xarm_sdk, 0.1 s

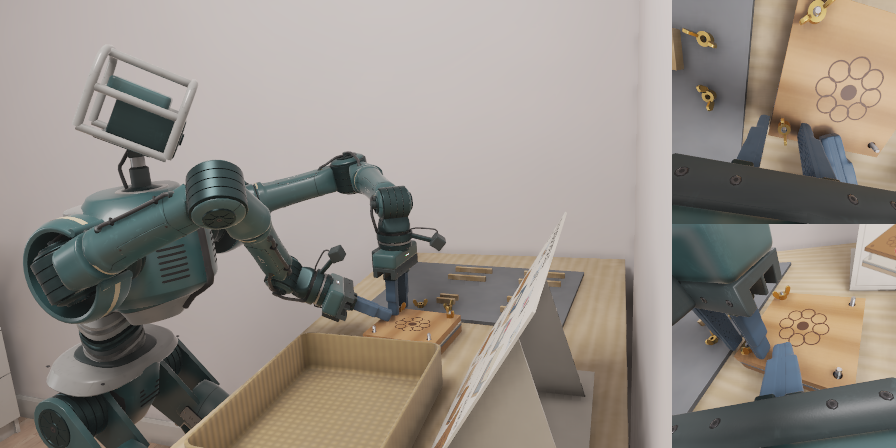R 471 108 48, 82 35 -46, 40 -92 0, 0. L 481 162 47, -2 1 -100, -11 -99 -1, 34. Base. Camera 871 -953 493, -41 89 -22, 91 40 -9
right.set_servo_cartesian([470.9, 108.4, 47.9, 179.9, -62.8, 23.4])
right.set_gripper_position(0)
left.set_servo_cartesian([480.9, 161.7, 46.9, -179.4, 1.3, -6.2])
left.set_gripper_position(263)
base.move(0.0, 0.0, 0.0)

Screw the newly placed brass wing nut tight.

right.set_servo_cartesian([468.9, 106.4, 28.4, 179.8, -59.4, 23.6])
left.set_servo_cartesian([482.4, 162.0, 44.9, -179.9, 1.6, -6.2])
left.set_gripper_position(0)
